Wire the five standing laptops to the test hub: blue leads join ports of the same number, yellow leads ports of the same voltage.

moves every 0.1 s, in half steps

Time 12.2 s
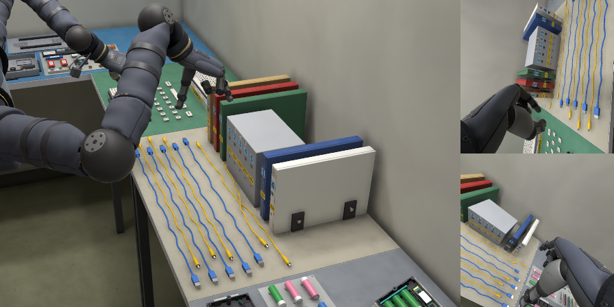C530 R488641548500600500594500535072t515488623i515605624m507543574r490540566l478539560e450630469 L426688668519584550405503531003t516469623i517445623m506456573r490460565l479461559e335607692

L497580521521522498500t501490498i501506498m500500499r500500499l500500499
L498560514515516499500t499504502i498490503m500500502r500500502l500500501
L499536507508510498500t500499500i500499500m499500500r500500501
L500514504504506498500t499505502i499492502m500500501
hold
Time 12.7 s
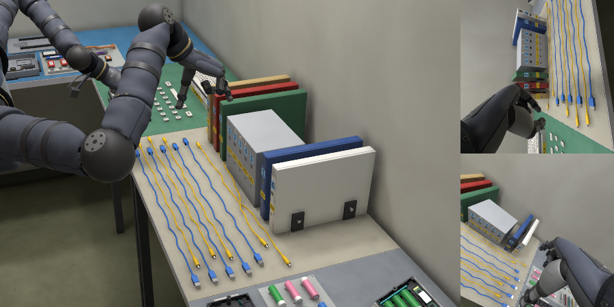C530 R488641548500600500594500535072t515488623i515605624m507543574r490540566l478539560e450630469 L426699671526579556409500542007t515469624i516439625m506456574r490460566l479461559e337617695

L500500500
hold
hold
hold
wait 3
R498500501
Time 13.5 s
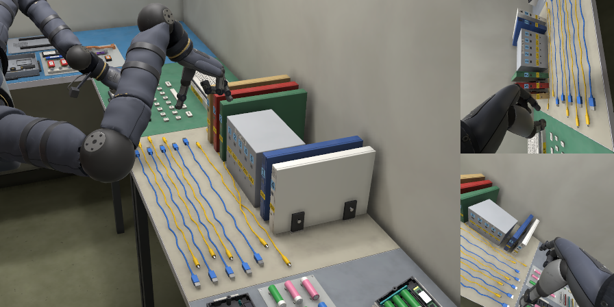C530 R488641548500600500594500535072t515488623i515605624m507543574r490540566l478539560e450630469 L426699671526579556409500542010t515471625i515436625m506456574r490460566l479461559e337617695

R496504506504500503500
R492508515510498506500
R485512523517498512500
R478516531524500517500e495508489
R470518542530500521500e494510487
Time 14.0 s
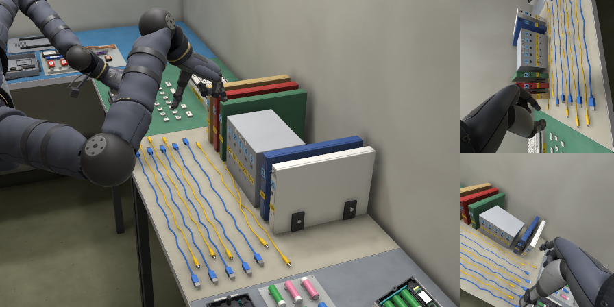C530 R485643553491599512593504536072t515488623i515605624m507543574r490540566l478539560e449632468 L426699671526579556409500542010t515471625i515436625m506456574r490460566l479461559e337617695

R462518548538500526500e494520487
R453516553543502537500e492524484
R446508556547504544500e491524482
R440498559551508553500e488526486
R437488556556512562500e487524479
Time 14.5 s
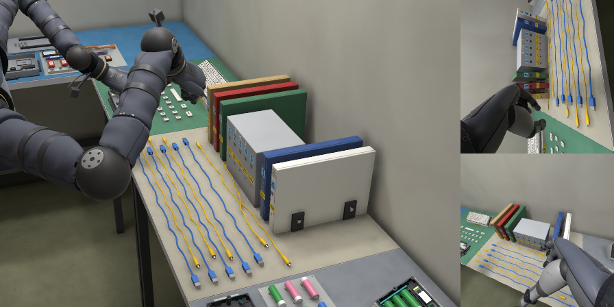C530 R470645570460576550590522538072t515488623i515605624m507543574r490540566l478539560e447638465 L426699671526579556409500542010t515471625i515436625m506456574r490460566l479461559e337617695

R440474550556516571500e486524480
R445460543556518581500e484530477
R459450534558522589500e481528476
R476442523556524599500e480528479
R498438510554526607500e478526478
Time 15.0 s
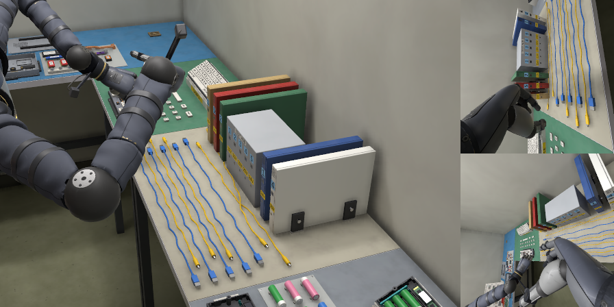C530 R456631582443496582562563546072t515488623i515605624m507543574r490540566l478539560e443645459 L426699671526579555409500542010t515471625i515436625m506456574r490460566l479461559e337617695

R521446496550528614500e476524474
R543458483548530617500e475524477
R563476473548532622500e475522477
R578500463546532622500
R585530455541532622500
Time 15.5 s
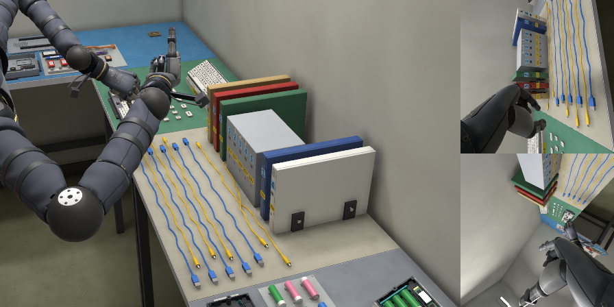C530 R472619576517431570496571571072t515488623i515605624m507543574r490540566l478539560e436651453 L426699671526579556409500542010t515471625i515436625m506456574r490460566l479461559e337617695

R584554449540534621500
R577582444539536617500
R563602439537540614500
R545618437531542607500
R524626436528542600500
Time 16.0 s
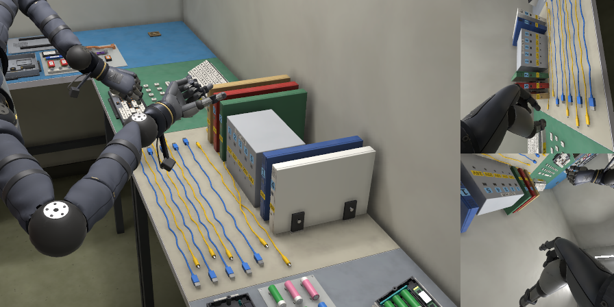C530 R494645559593479529474518595072t515488623i515605624m507543574r490540566l478539560e430654447 L426699671526579556409500542010t515471625i515436625m506456574r490460566l479461559e337617695

R506628436526542592500
R489624438522544583500
R477616440515544575500e487492487
R466604445511542566500
R459590449509538558500
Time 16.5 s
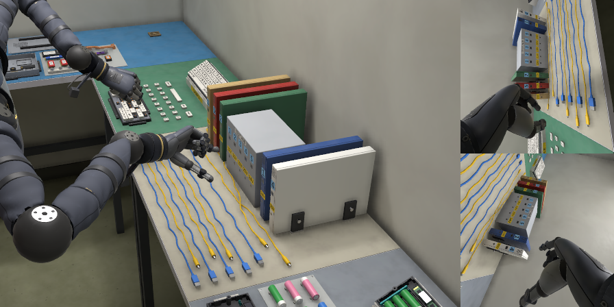C530 R491680541586550493513492599072t515488623i515605624m507543574r490540566l478539560e425653444 L426699671526579556409500542010t515471625i515436625m506456574r490460566l479461559e337617695

R457578454505534549500
R461562462502530539500
R466548468502524530500
R472534476501518524500
R481520485499512516500
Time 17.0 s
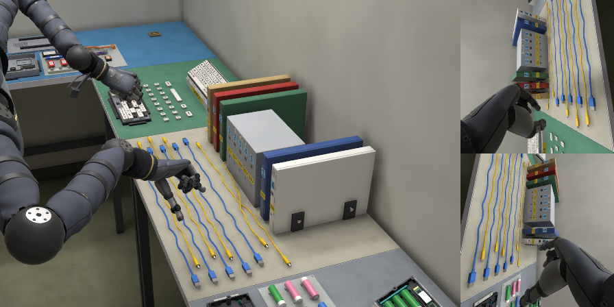C530 R479698530559577476540498592072t515488623i515605624m507543574r490540566l478539560e422653442 L426699671526579556409500542010t515471625i515436625m506456574r490460566l479461559e337617695

R492510493
hold
R501500502500500500500
hold
R500498500
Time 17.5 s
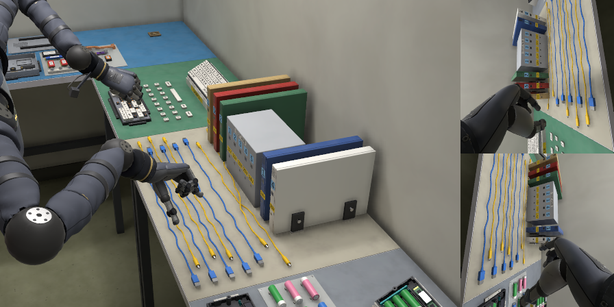C530 R478699529556579474542500591072t515488623i515605624m507543574r490540566l478539560e423653442 L426699671526579556409500542010t515471625i515436625m506456574r490460566l479461559e337617695

hold
hold
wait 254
L500498504500498500500
L498496514500494500500
L496496529502490499500
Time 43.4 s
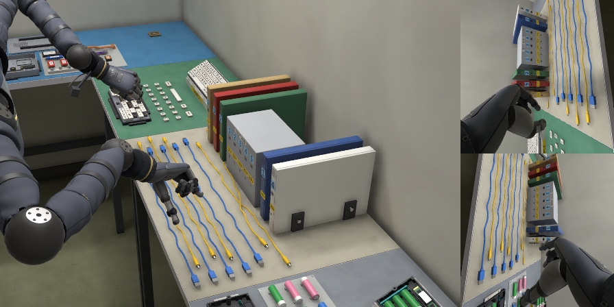C530 R478699529556579474542500591072t515488623i515605624m507543574r490540566l478539560e422653442 L426699673524579556408500539010t515471625i515436625m506456574r490460566l479461559e336617695

L495494543501486497500
L491492554499484498500
L489492564499480498500
L488492569496476497500e462512499
L483494573494472496500e459516498
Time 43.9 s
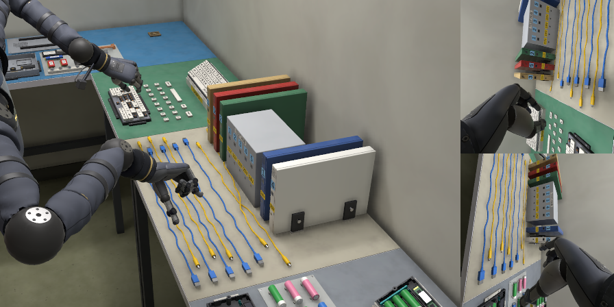C530 R478699529556579474542500591072t515488623i515605624m507543574r490540566l478539560e422653442 L422697690515580558402503521010t515471625i515436625m506456574r490460566l479461559e327620695

L480498575493472495500e461524497
L478502572491472496500e459534498
L478508567487472496500e459542498
L481516561484472495500e468548498
L488520551481474494500e477556498
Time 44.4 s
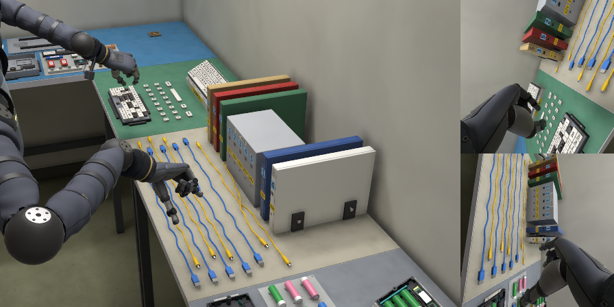C530 R478699529556579474542500591072t515488623i515605624m507543574r490540566l478539560e422653442 L416700708505586550401509494010t515471625i515436625m506456574r490460566l479461559e316630695

Re500498500 L493526539479476493500e481560498
L503530528479480493500
L513534516477484494500e504564500
L521536507477488494500e513560500
L536530495476492492500e521554501
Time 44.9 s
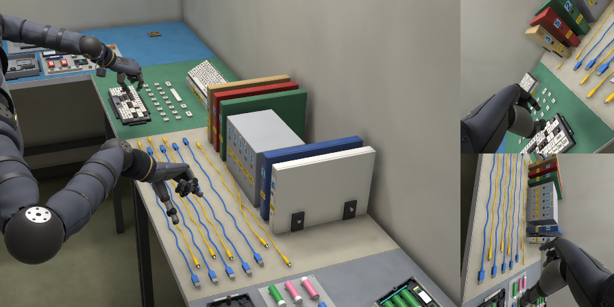C530 R478699529556579474542500591072t515488623i515605624m507543574r490540566l478539560e422653442 L420709713504595531404512476010t515471625i515436625m506456574r490460566l479461559e315646695

L543530487477494494500e530554501
L548524480479498495500e538548501
L552518474481500494500e540540500
L554512473484502495500e543532501
L553508471487504496500e543526501
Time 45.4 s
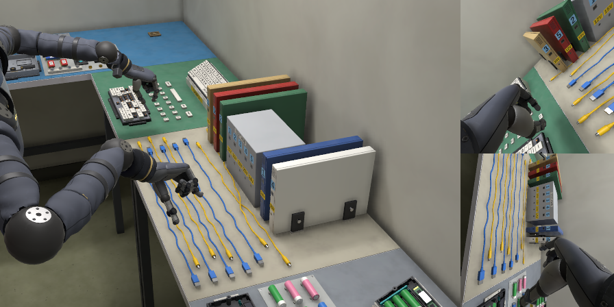C530 R478699529556579474542500591072t515488623i515605624m507543574r490540566l478539560e422653442 L434714706508599512404512473010t515471625i515436625m506456574r490460566l479461559e325659695

L551502472487506496500e540520500
L545500473489506496500e538516499
L538498477492504497500e534506501
L530496480495504498500e527504500
L524496486496502497500e520504499
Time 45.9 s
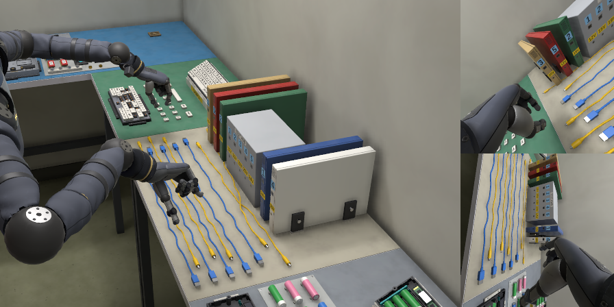C530 R478699529556579474542500591072t515488623i515605624m507543574r490540566l478539560e422653442 L445714699511599504404512476010t515471625i515436625m506456574r490460566l479461559e335662695

L515498490497502499500e513502500
L507498496
hold
hold
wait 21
R501500502t500501500i500498501 Lt500498500
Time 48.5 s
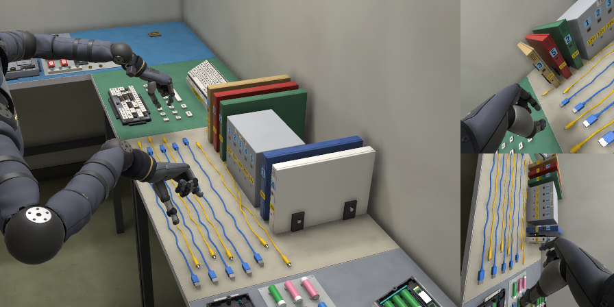C530 R478699529556579474542500591072t515488623i515605624m507543574r490540566l478539560e422653442 L446714698511599503403512477010t515471625i515436625m506456574r490460566l479461559e337663695

R506504504504504503500t500509502i500485502 L503502501i500501500
R516508505508508507500t500511501i500483501 L506504504
R530516512514514511500t500515501 L513506507
R541522515519520515500t500512500i500490500 L518510509
R547528517522522518500t500511500i500487500 L522512509
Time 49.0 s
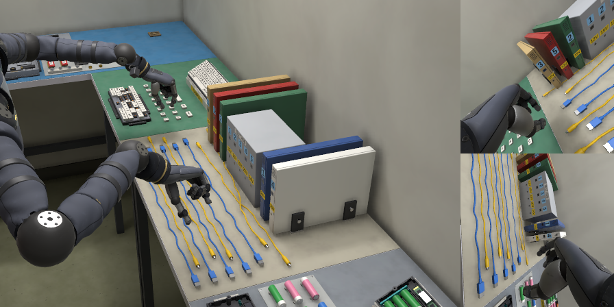C530 R485703532545587478553494584045t515505625i515585625m507543574r490540566l478539560e426657445 L449716700511599503403512477008t515469625i516437625m506456574r490460566l479461559e340664694

R547528519525522519500t500512500i500487500 L522512509
R547528519525524519500t500511500i500488500 L521510510
R549526518523524520500t500510500i500488500 L521510510501500497500
R549528518523524520500t500509500i500489500 L521512510
R549528518524524517500t500509500i500495500 L521512510
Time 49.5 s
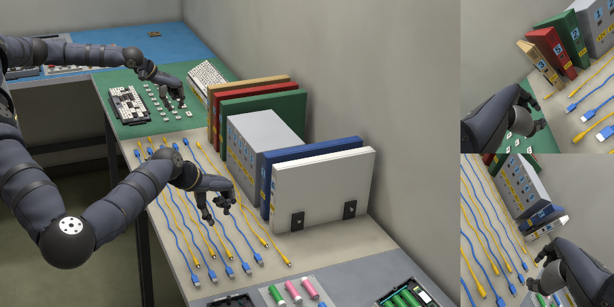C530 R498712538523597492573488568020t515520625i515566625m507543574r490540566l478539560e432665453 L455719702512599503403513477008t515469625i516437625m506456574r490460566l479461559e346668693

R551532517524524517500t500510500i500495500 L524514512
R554536518522522518500t500502499i500496499 L531516513
R562542520522522518500t501513496i502483495m500500498r500500498l500500498 L547522519
R572548522521522516500t500505500i500499500m499500500r500500499l501500500 L561530523
R574552523519520515500t501512497i502491497m500500499r500500499l501500499 L568534524
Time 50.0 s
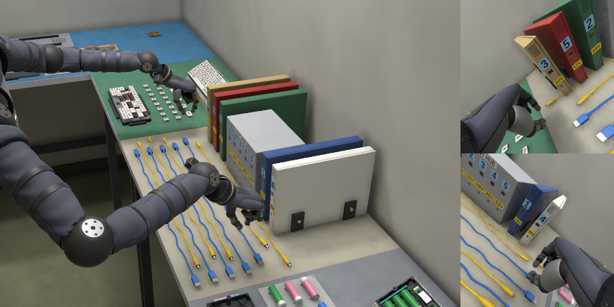C530 R514724544506599509587490548003t516532623i516557624m506543573r490540565l479539559e437674465 L468725707512599503403512477008t515469625i516437625m506456574r490460566l479461559e358672689

R572550522517516512500t499496502i498508503m500500501r500500501l500500501 L568536524
R557544521512510505500t500503499i500498499 L563534522
R543536519505506502500t501511496i502490496m500500498r500501498l500500498 L555530517
R529524512t499498501i499504501m500500501r500501500l501500500 L539520512
R515516508t499495502r500500501 L523514506
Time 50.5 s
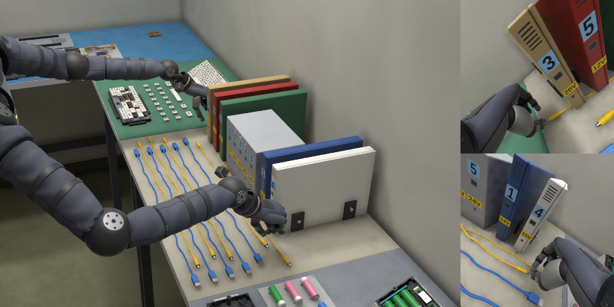C530 R527734549502599516591492541000t516537622i517555624m506543573r490541565l479539559e443680479 L482733712512599502403512477008t515469625i516437625m506456574r490460566l479461559e379674678

R506506504l500500501 L511506504
hold
R500498500500500500500
Ri500501500
hold
R498500501 L500502500
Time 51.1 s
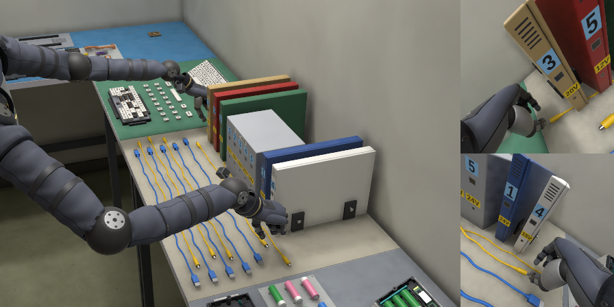C530 R527734550502599516591492541007t515531624i515562625m507543575r490540567l479539559e443680481 L483734712512599503404513477008t515469625i516437625m506456574r490460566l479461559e382674677

R496506502 L498508496
R496512504 L498514492
R491522509 L498522487
R490528512 L499530485
R491530509 L500530487
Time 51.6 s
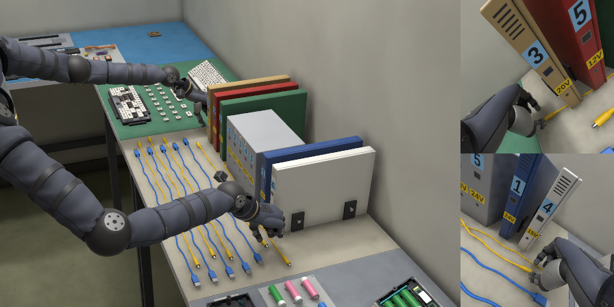C530 R526739552502599516591492541007t515531624i515562625m507543575r490540567l479539559e443682482 L483739710512599503404513477008t515469625i516437625m506456574r490460566l479461559e382676675

R495526507 L500526491
R497520504 L502518495
R499512503 L501512497
R498506501 L499506498
L499506498
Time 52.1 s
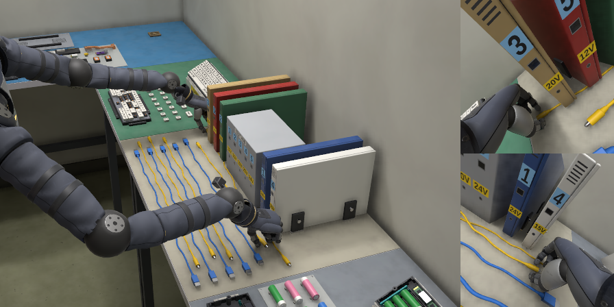C530 R525743553502599516591491541007t515531624i515562625m507543575r490540567l479539559e442684483 L483743708513599503404513477007t514469625i516437625m506456574r490460566l479461559e383678673

hold
Lt501501500
hold
Rt501499500
Rt500504500i500495500 Lt501495500i500504500
R501504502 L500508500
Ri500495500 Li500504500
Rt500504500i500500499 Lt501494500i501505500
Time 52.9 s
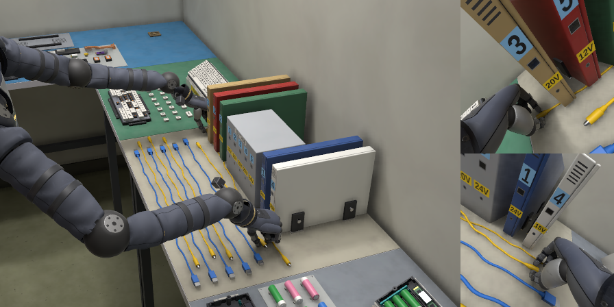C530 R525743553502599516591491541001t515535624i516559626m507543575r490540567l479539559e442684484 L483743708512599503404513477004t514467625i516441625m506456574r490460566l479461559e383678673

Rt500504500i500501500 Lt501494499
Rt500504500 Lt501493499i501505500
R503504501t500505500 Lt500492499
Rt500505500 Lt500494499i500504499
Rt501504499i501495499m500500499r500500499 Lt501490497i501507497m500500498r500500498l500500498
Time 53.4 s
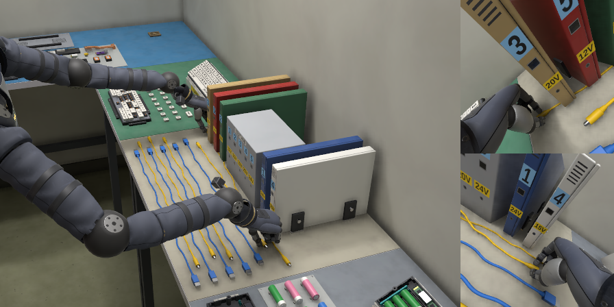C530 R524743553502599516591491541000t515538625i516560626m507543575r490540567l479539559e442684483 L483743708512599503404513477000t514465625i516444626m506456574r490460566l479461559e383678673

Rt501508497i502490497m500500497r500500497l500500498 Lm500500497r500500497
Rt501511495i502487495l501500497 Lt501488496i501509497m500500497l501500497
Rm500500497r500500497 L500508500499500503500i501508498m500500497r500500497
Rt501512496m500500497r500500497l501501497 L495508498499498503500m500500497r500500497l501499498
Ri502490497m500500497r500500497 L491508496498498505500t501490497m500500497l500500498
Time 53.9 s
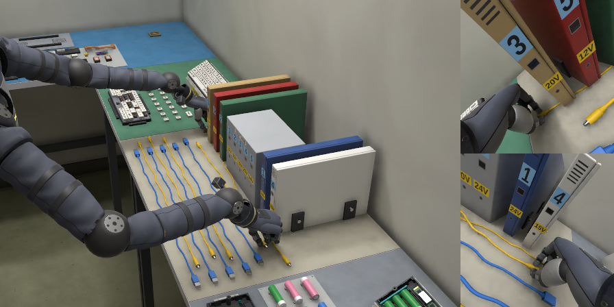C530 R525743553502599516591491541000t515538624i516557625m507543571r490540563l479539556e442684483 L483743708512599503404512476000t514463624i516444626m506456570r490460562l479460556e383678674

Rt501508498i501494499m500500497r500500497l500500498 L484508495496498511500t502492498m500500497r500499497l500500498
Rm500500497l500501498 L478508491496496515500t502495499i502509497m500500497l500499498
L472512489496496518500
Rr500501499 L470516488496496518500t500498499i501506498m500500499r500499499
L470520488496496518500r500499500e490494512
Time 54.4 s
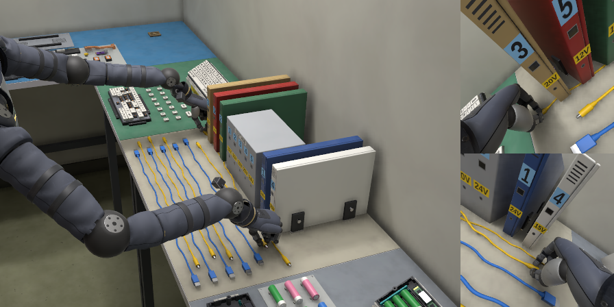C530 R525743553502599517591491541000t515539624i516558626m507544567r490540560l479541553e442684483 L478742706502600500404502473000t516457623i516444626m506456566r490459559l479459553e380676676

L471520492496498515500t500499500m500500501l500500501
L475522495497498513500l500501501
L482522496498500510500m500500501r500500501
L486522498
hold
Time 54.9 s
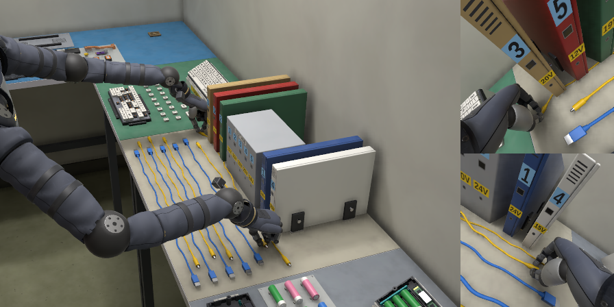C530 R525743553502599517591491541000t515539624i516558626m507544567r490541559l479541553e442684483 L475741705496600499404496472000t515456623i516441627m506456567r490459560l478460554e379675678

Lm500500501
hold
hold
L491512500498500505500t500501500i501508498r500500501l501500501
L494502501499498503500t500506501i501503499m500500502r500500502
